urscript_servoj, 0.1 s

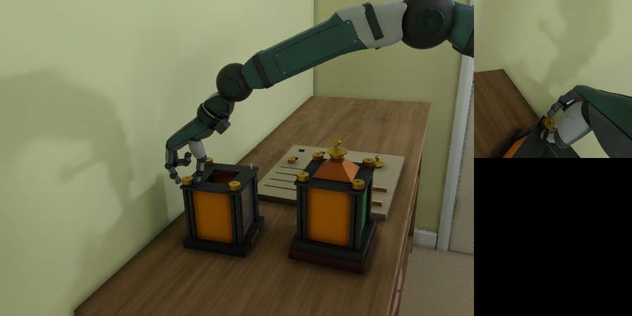R joints 34 63 50 29 0, 713 -422 953, 1 -1 -100, 83 -56 2, 14, tips 13 26 124, 20 67 125, 6 44 69. Torso joints 662. Base. Camera 910 432 1353, -32 -87 -38, -93 37 -6
servoj([0.5933, 1.1030, 0.8750, 0.5004, -0.0024])
rq_move(217)
set_thumb([0.013, 0.026, 0.124])
set_index([0.020, 0.067, 0.125])
set_middle([0.006, 0.044, 0.069])
set_torso([0.662])
set_base([0.000, 0.000, 0.0000])

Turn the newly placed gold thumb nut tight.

rq_move(243)
set_thumb([0.001, 0.034, 0.124])
set_index([0.032, 0.060, 0.125])
set_base([0.000, 0.000, -0.0001])
